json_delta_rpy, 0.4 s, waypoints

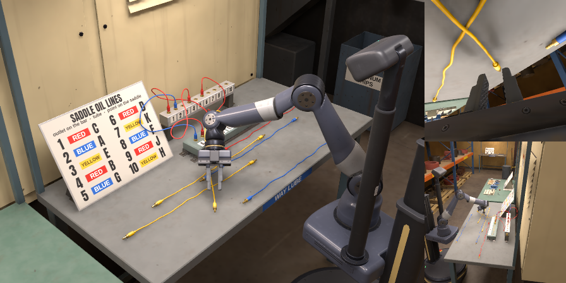R 337 424 908, -57 42 -71, -60 -80 0, 24. Base. Camera -729 1206 1937, 68 -49 -54, -59 -81 0

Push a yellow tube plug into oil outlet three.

{"arm": {"position": {"x": -22.3, "y": 16.9, "z": -18.9}, "rotation": {"roll": 0.3, "pitch": 0.4, "yaw": 2.0}}, "base": {"forward": -0.1, "left": -0.1, "turn_left": 0.0}}
